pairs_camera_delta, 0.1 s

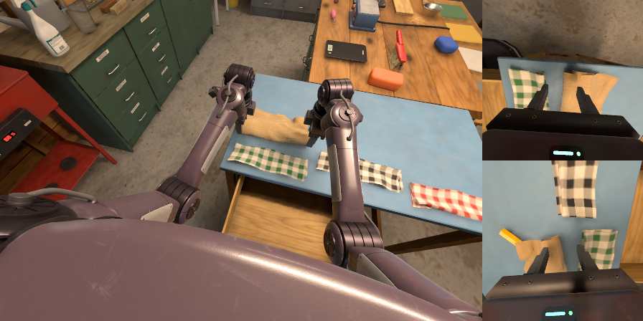R 246 -85 691, 3 42 91, -27 88 -40, 55. L 3 -138 726, 3 42 91, 27 -88 40, 56. Base. Camera 1517, 0 -51 -86

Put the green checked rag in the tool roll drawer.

R: position x=-27 y=+21 z=-11 rotation rx=-1.5 ry=+0.0 rz=+0.4 grip=-9 | L: position x=+10 y=+27 z=-15 rotation rx=-1.6 ry=+0.0 rz=+0.0 grip=-10 | base forward=+0 left=+0 turn_left=+0.0
